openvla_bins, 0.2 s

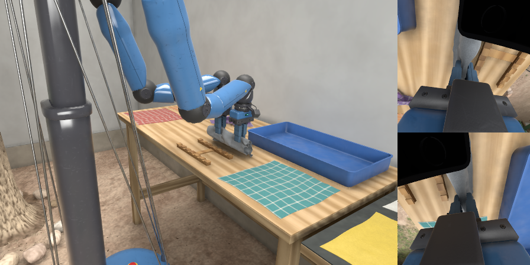R 168 24 1195, -3 94 35, 79 -19 58, 15. L 95 -10 1286, 0 95 30, -80 19 -58, 15. Base. Camera 478, 1 -95 -32

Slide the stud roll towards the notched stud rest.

131 128 130 128 128 128 14 131 129 130 128 128 128 14 128 128 128
